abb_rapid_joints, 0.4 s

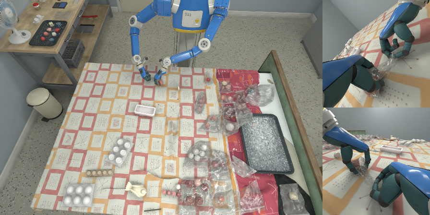R joints -10 55 -25 86 118 -27 -31, 416 -335 758, -1 62 -78, 100 1 0, 0, tips 18 39 106, 19 51 109, 7 45 63. L joints 55 -9 -87 56 23 -46 60, 454 -259 771, -1 0 -100, -77 64 0, 13, tips 18 -33 124, 21 -60 125, 4 -61 126. Torso joints 701. Base. Camera 1497 -142 2072, -51 -4 -86, -7 100 -1
T_ROB_R: MoveAbsJ [-9.7,55.5,-24.6,85.6,118.1,-26.6,-31.5], vmax, fine, tool0;
T_ROB_R: g_MoveTo 0.0;
T_ROB_R: Set_thumb [18.2,38.6,105.7];
T_ROB_R: Set_index [19.3,51.0,108.5];
T_ROB_R: Set_middle [6.6,44.8,62.6];
T_ROB_L: MoveAbsJ [55.0,-8.5,-87.0,56.2,22.7,-46.3,60.5], vmax, fine, tool0;
T_ROB_L: g_MoveTo 13.2;
T_ROB_L: Set_thumb [17.9,-32.7,124.1];
T_ROB_L: Set_index [20.7,-60.3,125.3];
T_ROB_L: Set_middle [4.3,-61.4,125.7];
Set_torso [701.2];
Set_base [0.0,0.0,0.0];

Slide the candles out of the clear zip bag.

T_ROB_R: MoveAbsJ [-11.0,55.3,-22.7,84.9,119.1,-28.2,-33.3], vmax, fine, tool0;
T_ROB_R: Set_thumb [20.4,56.7,93.7];
T_ROB_R: Set_index [23.3,32.7,94.1];
T_ROB_R: Set_middle [6.6,44.6,62.8];
T_ROB_L: MoveAbsJ [55.0,-8.4,-87.0,56.3,22.7,-46.4,60.4], vmax, fine, tool0;
T_ROB_L: g_MoveTo 10.8;
T_ROB_L: Set_thumb [15.4,-33.9,123.7];
T_ROB_L: Set_index [20.6,-59.3,124.7];
T_ROB_L: Set_middle [4.2,-60.6,124.7];
Set_base [0.1,0.0,0.0];
